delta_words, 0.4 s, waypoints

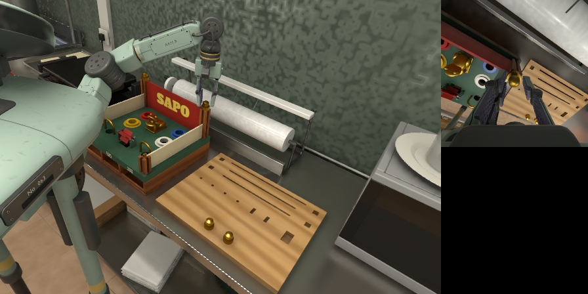R 0 464 900, 0 100 0, 99 0 -13, 33. Base. Camera 704, 6 59 80, 99 -11 0

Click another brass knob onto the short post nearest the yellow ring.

R right 4 up 28 near 43 open 3 B500500500
